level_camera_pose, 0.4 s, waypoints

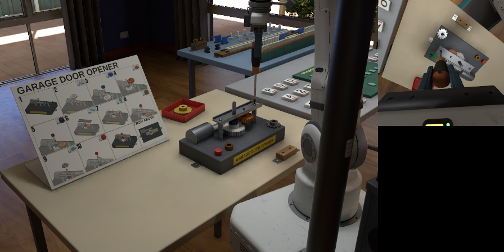R 201 351 1228, 0 100 1, -18 1 -98, 31. Base. Camera 645, -1 44 90, 100 3 0
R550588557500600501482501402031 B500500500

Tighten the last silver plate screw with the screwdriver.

R550588557499600501567501426022
